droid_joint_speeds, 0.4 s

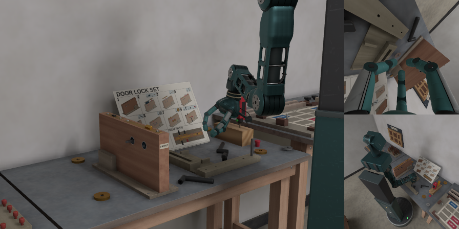R joints 52 -1 112 9 -106 -116, 330 -131 148, 38 61 -70, 19 69 70, 24, tips 0 -20 153, 18 10 153, -18 10 152. Torso joints 748. Base. Camera -189 1386 592, 40 -89 -23, -91 -41 0

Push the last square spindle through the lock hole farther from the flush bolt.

[0.14, -0.04, 0.30, -0.85, 0.05, -0.34, 0.83, 0.000, 0.000, 0.000, 0.000, 0.000, 0.000, 0.000, 0.000, 0.000, 0.000, 0.000, 0.000, 0.000]
